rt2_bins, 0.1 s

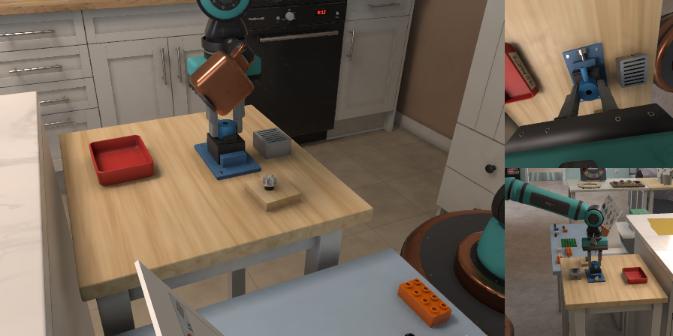R 725 -140 64, 0 0 -100, -100 -6 0, 33. Camera 927 533 378, -31 -82 -49, -94 35 1

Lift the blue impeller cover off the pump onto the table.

0 128 128 136 128 128 128 213
